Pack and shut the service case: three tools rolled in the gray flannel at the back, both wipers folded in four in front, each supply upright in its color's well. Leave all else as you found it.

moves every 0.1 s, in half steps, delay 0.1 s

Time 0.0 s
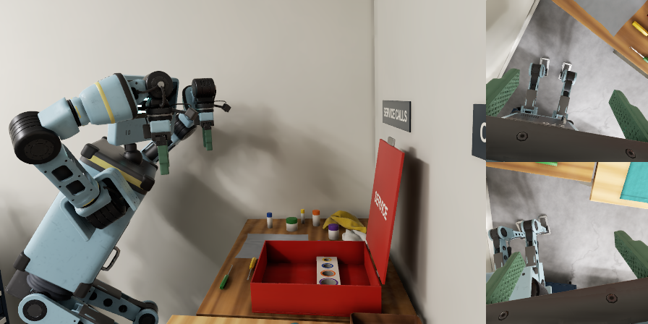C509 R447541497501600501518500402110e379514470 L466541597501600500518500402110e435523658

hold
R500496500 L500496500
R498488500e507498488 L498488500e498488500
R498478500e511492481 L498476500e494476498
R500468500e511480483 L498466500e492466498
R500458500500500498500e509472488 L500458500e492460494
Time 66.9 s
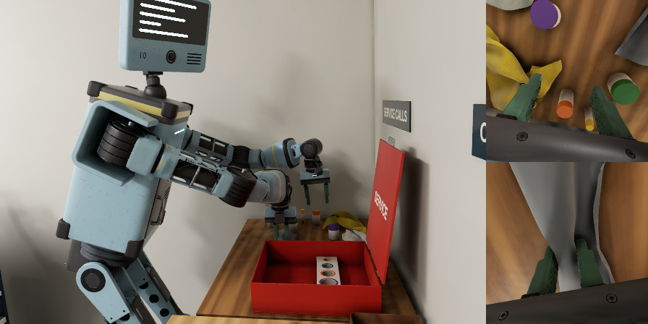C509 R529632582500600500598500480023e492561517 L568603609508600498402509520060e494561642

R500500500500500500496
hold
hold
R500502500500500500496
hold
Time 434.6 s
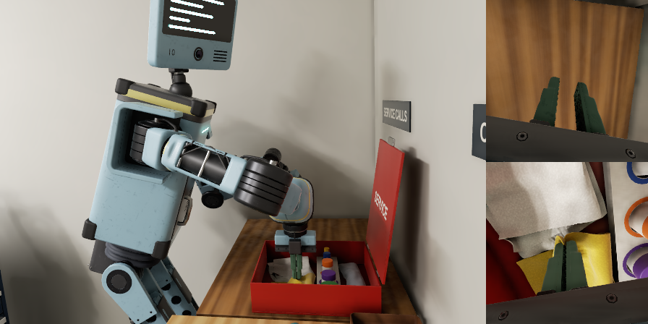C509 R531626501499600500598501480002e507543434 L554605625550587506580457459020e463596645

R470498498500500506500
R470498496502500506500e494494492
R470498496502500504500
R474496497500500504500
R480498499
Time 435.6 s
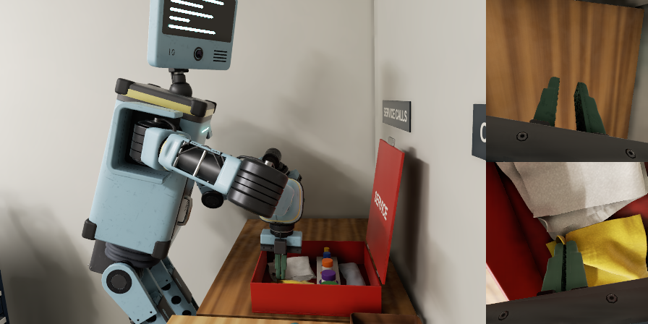C509 R520625500493600501598507481002e505543430 L554605625550587506580457459020e463596645

R498500500
R494502500502500502500
R488502499502500504500
R484502497502500504500
R482504497500500504500
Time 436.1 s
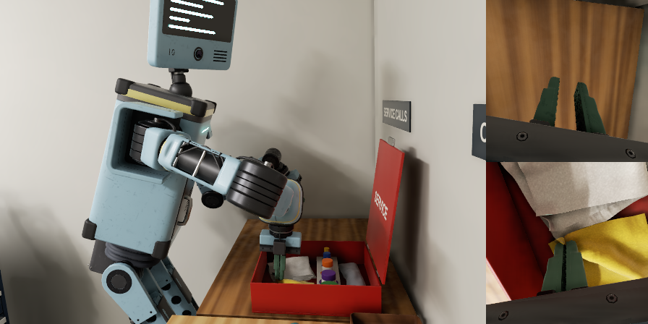C509 R519626500492600502598508481002e504543430 L554605625550587506580457459020e463596645

R480506497500500506500
R482506499502500506500
R486508499
R488510499500500502500
R488510499500500502500
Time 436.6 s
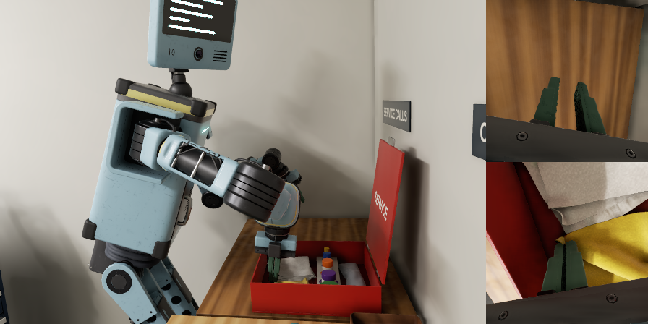C509 R515627499488599503597512481002e503544429 L554605625550587506580457459020e463596645

R492508502
R494504502500500502500
R498502500
hold
hold
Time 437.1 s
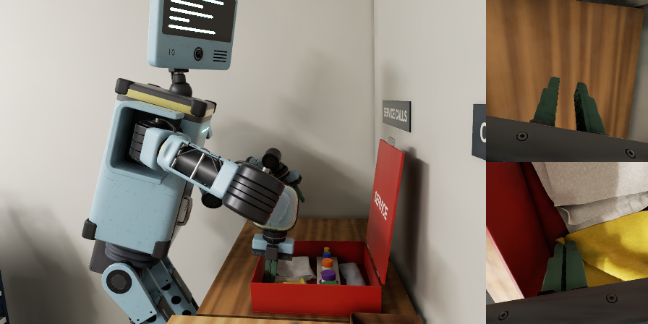C509 R513629500486599502597514481002e503545429 L554605625550587506580457459020e463596645

hold
R500500502
R502500504
R502498508
R501498510
R503498510
R503498510
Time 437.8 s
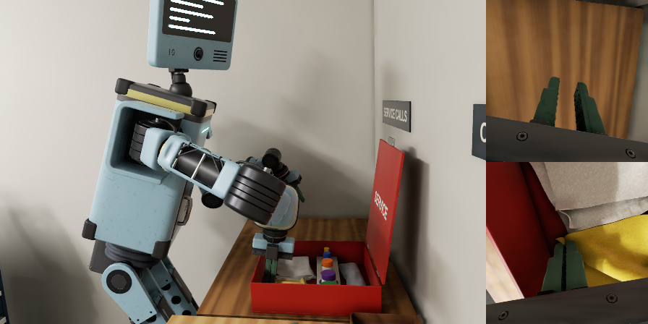C509 R513629501486599502597514481002e504546430 L554605625550587506580457459020e463596645

R504498508
R502500506
hold
hold
hold
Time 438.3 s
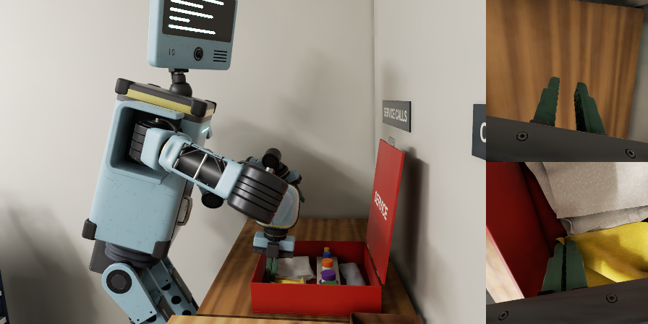C509 R513628503486599502597514481002e505546432 L554605625550587506580457459020e463596645

hold
R500502498500500500510
R500504496500500500505
R502504494
R504502494
R504498498500500500512
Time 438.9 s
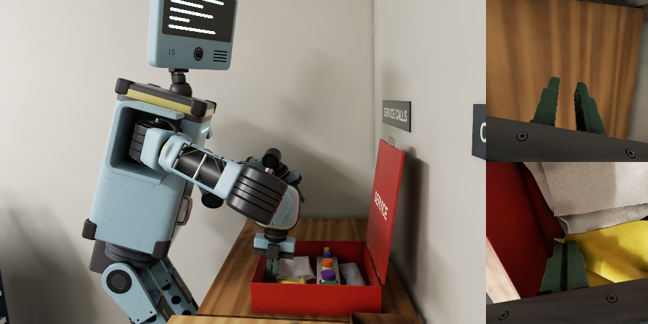C509 R514629502486599502597514481004e504546431 L554605625550587506580457459020e463596645

R504494500
R504490500
R502484498
R502476498
R502466496500500498500
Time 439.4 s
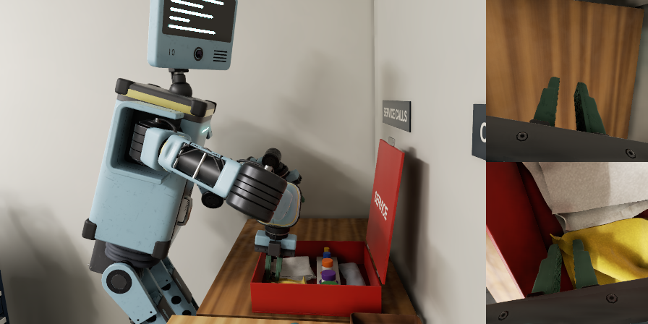C509 R515626502486599503597514481016e504545431 L554605625550587506580457459020e463596645

R502458492500500496500e497472488
R505448484499500490500e493464480
R507440476497500486500
R508436470497502484500
R510432463497502484500
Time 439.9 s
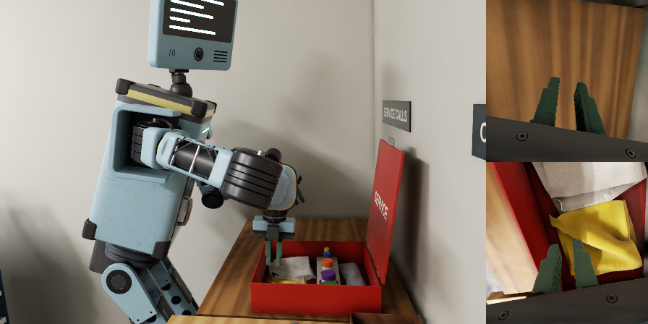C509 R516613498495600501598505481016e502538426 L554605625550587506580457459020e463596645

R513434451497504482500
R517436439495504480500
R520438431495506480500
R520440427497506480500
R520440427497506480500
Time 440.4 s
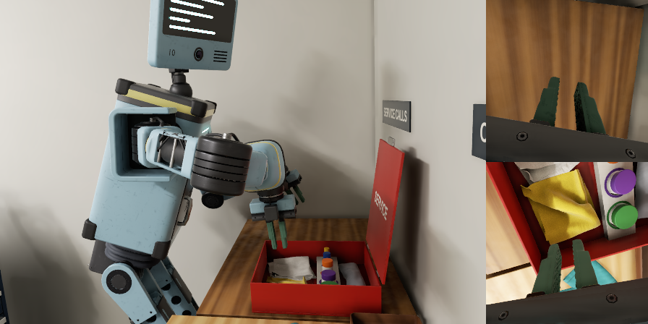C509 R520595482513599498596487477016e489528414 L554605625550587506580457459020e463596646

R520444433497506482500
R515458451497506486500
R510474468496504492500
R505488484498502496500
hold
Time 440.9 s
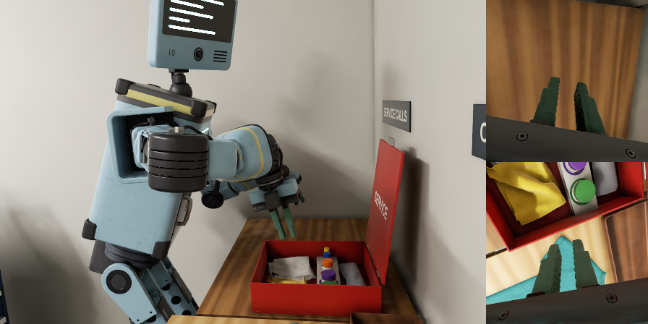C509 R524583469525597495593474473016e472524405 L554605625550587506580457459020e463596646

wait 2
R502500500
R504500500 B499500500
R508500500 B497500500
R510500501 B495500500
R512500499e508492502 B493500500
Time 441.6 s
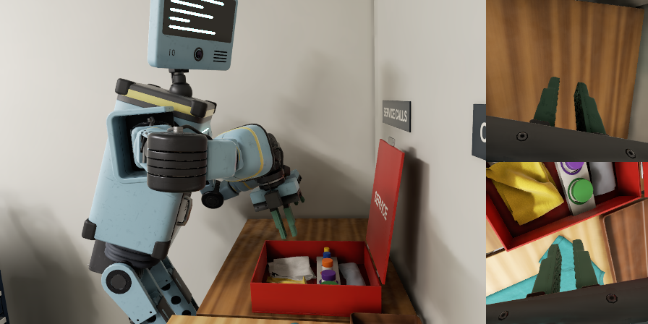C509 R525583468526597495593474473016e472523405 L553605625550587506580457459020e463596646

R514500499 B492500500
R518500501 B490500500
R520500501 B489500500
R522500499 B488500500
R526500499 B487500500
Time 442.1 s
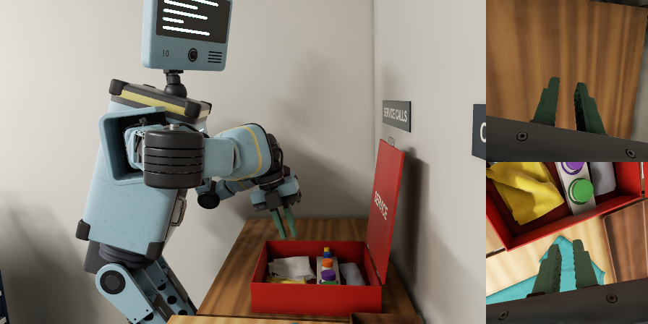C509 R524583468526597495593474473016e470522406 L549605625550587506580457459020e458596646

R528500500 B486500499
R528500500 B485500499
R530500500 B484500500
R530500500 B484500500
R532500498 B484500500
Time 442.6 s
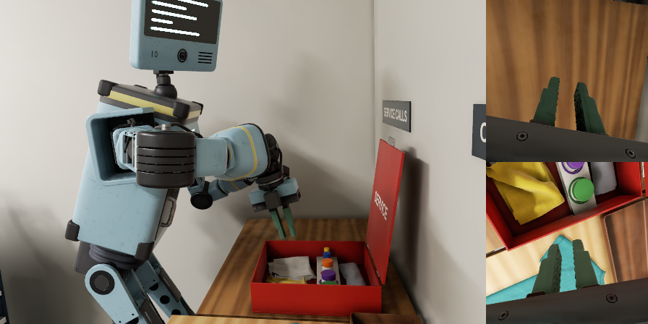C509 R524583468526597495593474472016e466522408 L541605625550587506580457459020e451596646

R532500500 B483500500
R532500500 B483500500
R530498500 B484500499
R532498500 B484500499
R532500498 B484500500
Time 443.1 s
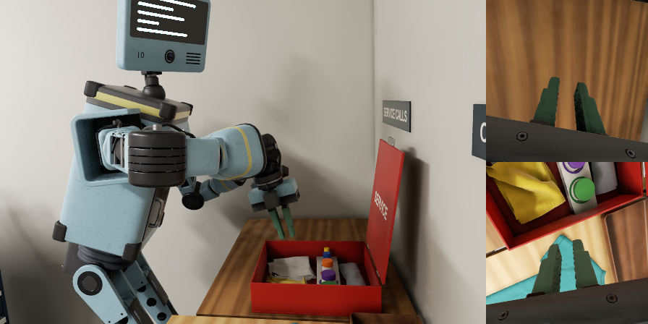C509 R523583468526597495593474472016e462522411 L532605625550586506580457459020e442596646

R528500500 B485500500
R526500499 B486500500
R526502499e515492511 B487500500
R522502499 B489500500
R520498499 B490500500
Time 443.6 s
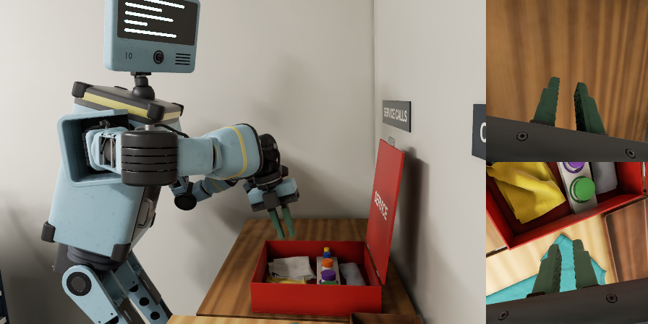C509 R523583468525597495593474472016e458522413 L524605625550587506580457459020e434596646

R518502499 B491500500
R516500499 B492500500
R510500501 B494500500
R508500500 B496500500
R506500500 B497500500
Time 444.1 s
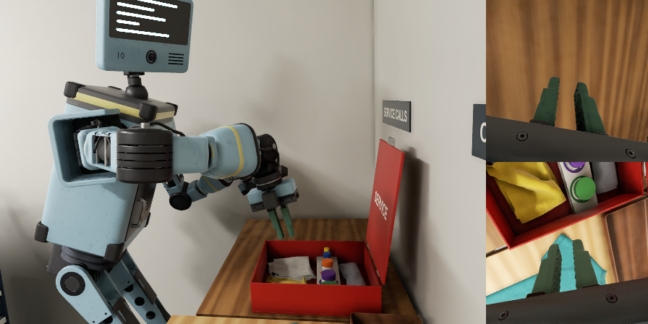C509 R522583468526597495593474472016e456522415 L519605625550586506580457459020e429596646

R504500500
hold
hold
hold
R508488504500500498503
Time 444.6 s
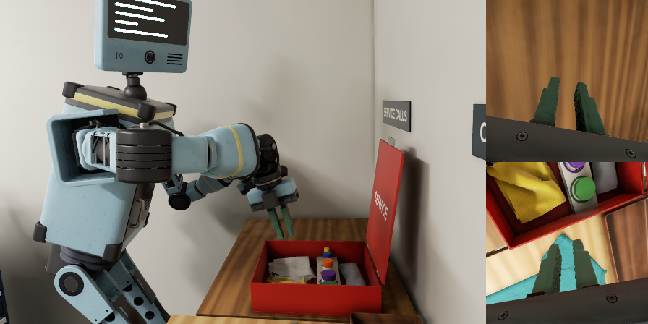C509 R523583468526597495593474472016e456522415 L519605625550587506580457459020e429596646

R518472509498498496508
R533448516496496492500
R547428521495496488506
R555416525495496486500
R557412527495496484507e530460530
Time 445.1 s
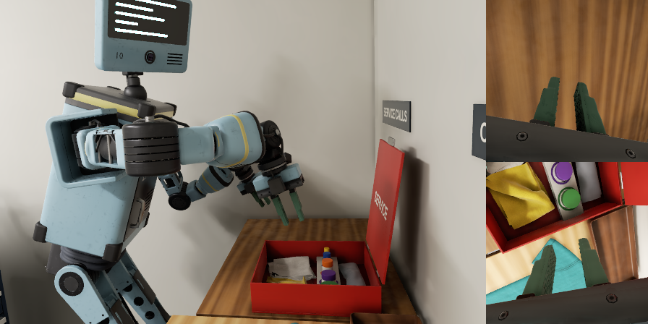C509 R529573471531595494591468475030e460518418 L519605625550587506580457459020e429596646

R557412527495494484500
R557410527495494484505
R557416527495496486500
R561416525495496486500
R565426524495496486500
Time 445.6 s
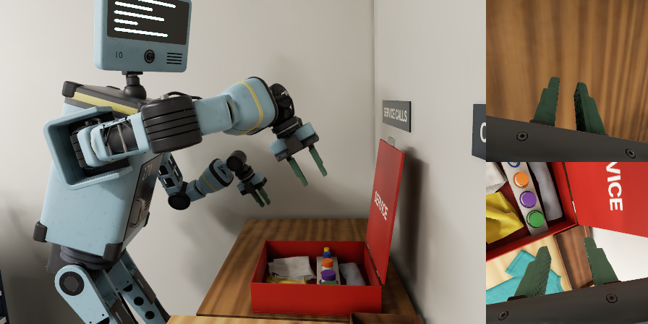C509 R544549479544589491587455481042e468509427 L519605625550587506580457459020e428596646

R569438522497498488500
R575448522497500490500e533472554
R579454520497500490503
R579456520499500490500
R577456520499500490500
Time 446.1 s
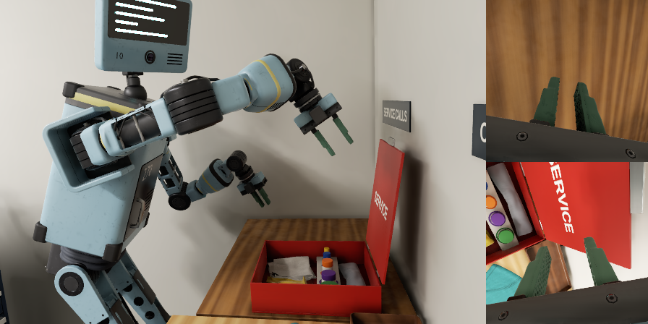C509 R563533485553584489582446484044e477502441 L519606625550587506580457459020e429596646

R575458518499500490500
R569462518499500490500
R553470513498500492500
R536480508498500494500
hold
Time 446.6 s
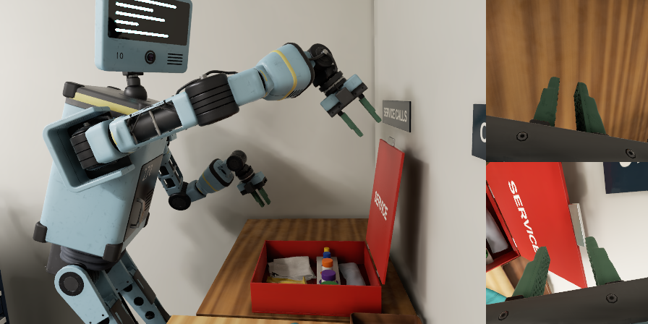C509 R582523490559580489578440484045e484499459 L519605625550587506580457459020e429596646

R504498500
hold
hold
R504506500
R510512499500500500497
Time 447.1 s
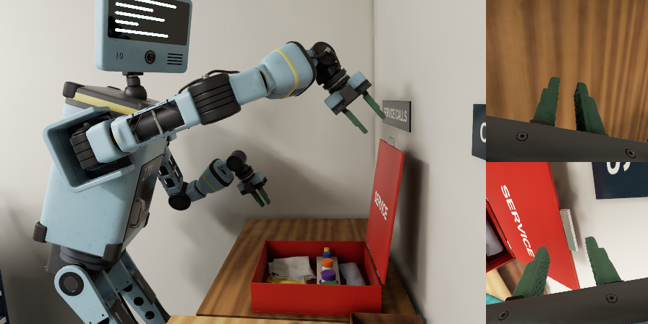C509 R584522490561579488577438485045e485499461 L519605625550587506580457459020e429596646

R518524497
R522532495500500500496
R524536495
R524532495
R522530497
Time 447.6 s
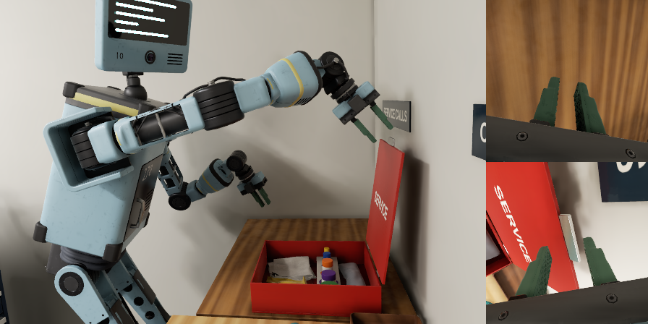C509 R589529489560579488577439485040e487502464 L519605625550587506580457459020e429596646

R518524497
R516522497
R514520497
R510514497
R508510498
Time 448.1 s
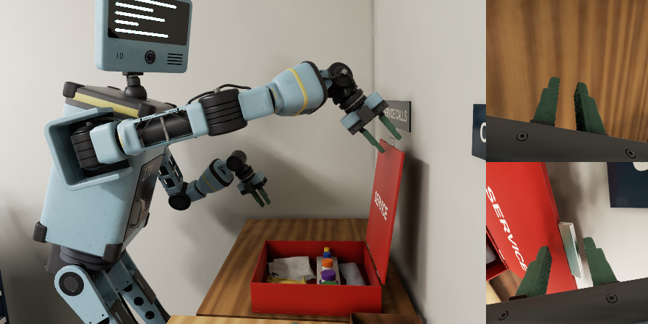C509 R593536488560579488577438485040e489506469 L519605625550587506580457459020e429596646

hold
hold
hold
hold
R496500500
R492498502
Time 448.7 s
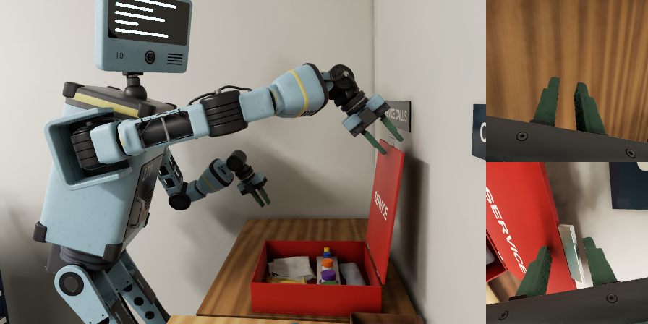C509 R594536488560579488577438485040e489507470 L519605625550587506580457459020e429596646

R488498503e493490482
R484498503
R480498503
R478496505500500500497
R474498505
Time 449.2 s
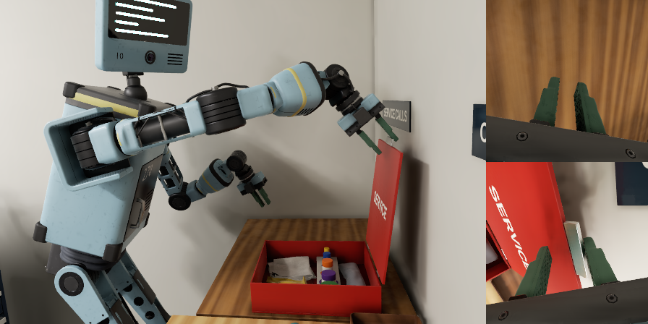C509 R591536489561579488577438485040e488505465 L519605625550587506580457459020e429596646

R472500504
R470500506500500500500
R466502506
R464502506
R462502506500500500497
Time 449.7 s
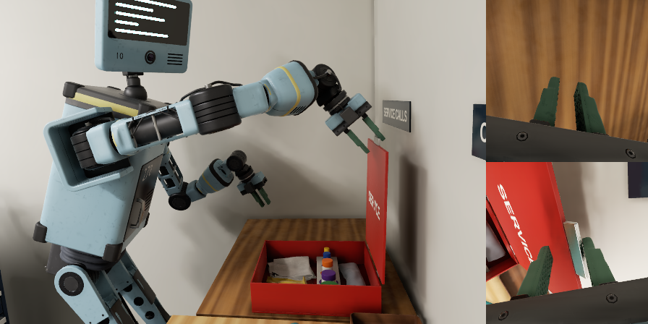C509 R583535490561578488576437485038e485504456 L519605625550587506580457459020e429596646

R458502508
R455504510
R453506509500500498500e482490469
R451506509e482492469
R447510509e484498471
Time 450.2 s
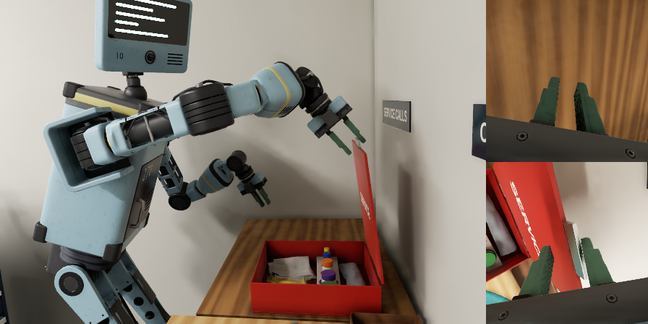C509 R572536492562577488576436485035e481503448 L519605625550587506580457459020e429596646

R447512509500498500496
R447512511
R447516511500500500500
R447518511
R449520509500500498500
